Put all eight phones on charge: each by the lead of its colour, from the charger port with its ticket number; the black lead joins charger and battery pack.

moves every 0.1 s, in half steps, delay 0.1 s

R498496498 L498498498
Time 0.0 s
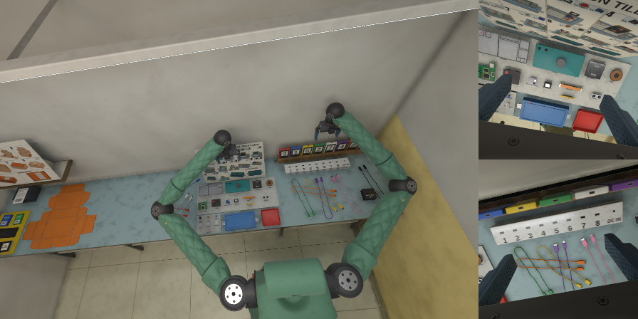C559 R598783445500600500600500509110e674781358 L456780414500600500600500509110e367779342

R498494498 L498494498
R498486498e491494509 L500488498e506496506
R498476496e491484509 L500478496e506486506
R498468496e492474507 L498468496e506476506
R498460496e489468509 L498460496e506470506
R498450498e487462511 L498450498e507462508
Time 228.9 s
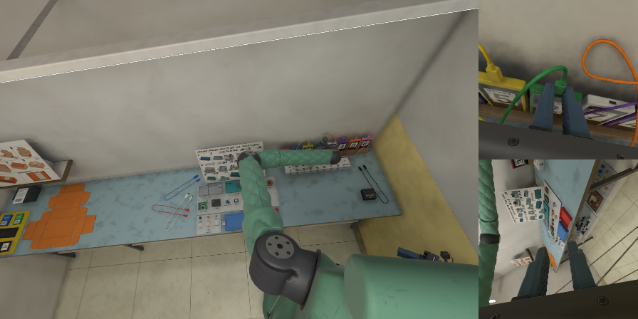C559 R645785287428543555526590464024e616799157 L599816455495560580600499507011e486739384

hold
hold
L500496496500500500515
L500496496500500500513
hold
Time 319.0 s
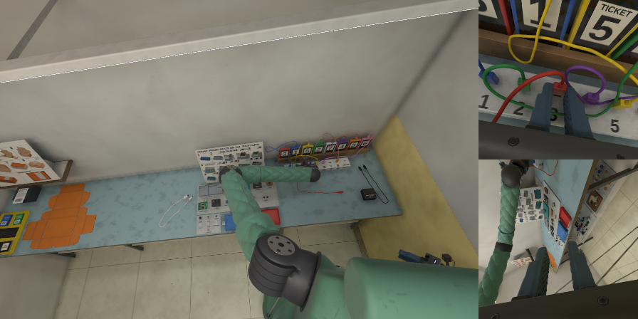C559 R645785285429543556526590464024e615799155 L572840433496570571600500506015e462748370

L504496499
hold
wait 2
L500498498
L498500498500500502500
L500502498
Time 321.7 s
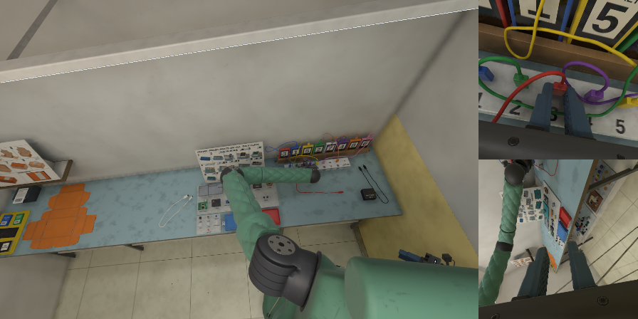C559 R645785285429543556526590464024e615799155 L572844433496570572600500506015e464750370

hold
L500496498
hold
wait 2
L502488488
L507480475500498500500
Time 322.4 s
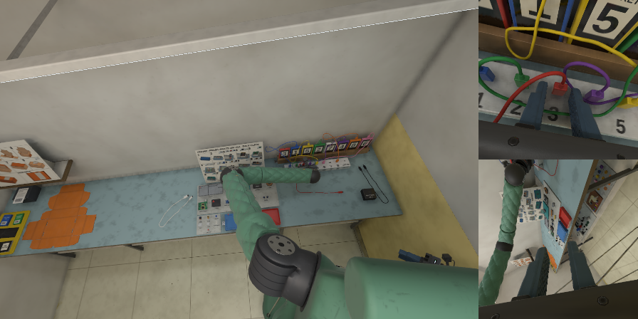C559 R645785285429543556526590464024e615799155 L572844433496570572600500506028e464750370

L520472455496496497500
L537466439491490489503e512508500
L548470431477476475500e516514496
L552480437465462460500e513524488
L551486443458456453495e508528481
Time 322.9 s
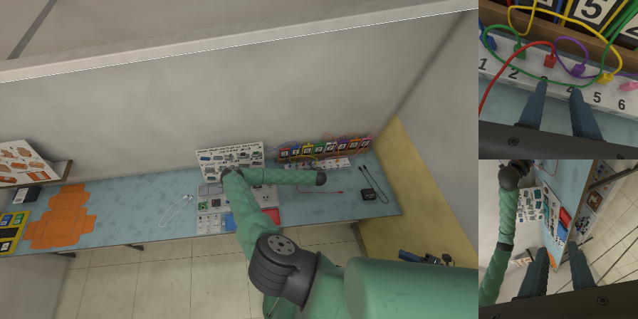C559 R645785285429543556526590464024e615799155 L579837421496576564598491516031e464751369

L552488447453454450494e503532477
L550490449453452448500e498534472
L550494449453452450500e496538468
L552496449453452448500e495540462
L552498451455454449500e492544457
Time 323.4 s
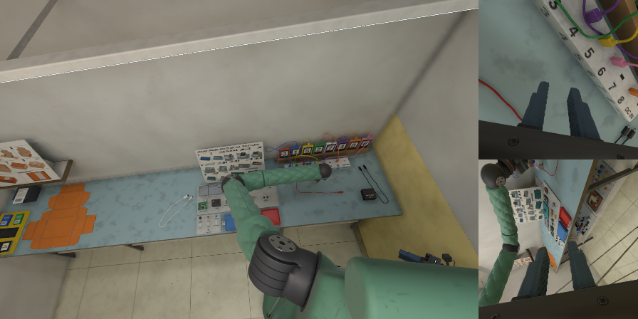C559 R645785285429543556526590464024e615799155 L592835408513593533574468559025e464760362

L552498453455454447500e492548451
L552502453455454447500e493552442
L550506451455454449503e496556434
L550512451457456451500e501560429
L548522453464462458500e509560432
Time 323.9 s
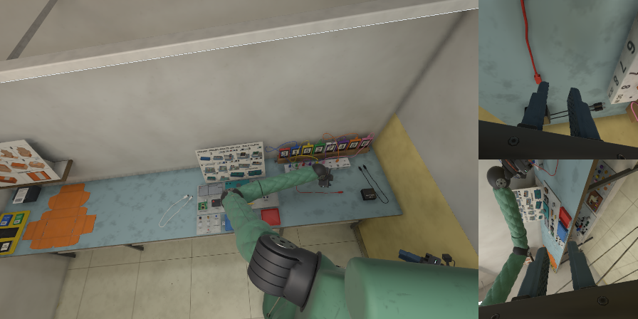C559 R645785285429543556526590464024e615799155 L606835396549587507525478594025e461772348

L541530460476472471495e519550443
L529532474488486483500
L514530486495494493500
L505516495
hold
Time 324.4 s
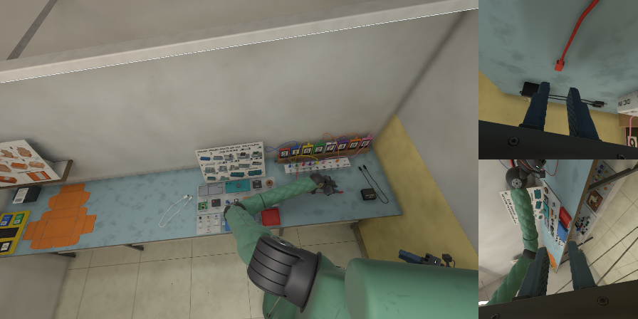C559 R645785285429543556526590464024e616799155 L616843386571571503496500600023e464783335

hold
L498496498
hold
hold
hold
